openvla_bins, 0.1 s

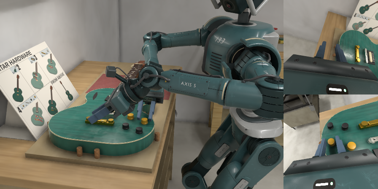R 11 80 1139, -16 84 -52, -98 -8 18, 31. L -135 62 918, -79 51 34, 15 -39 91, 31. Base. Camera 616, 1 -92 -39

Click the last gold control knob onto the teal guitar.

128 122 125 128 128 128 72 128 128 128 128 128 128 164 128 128 128
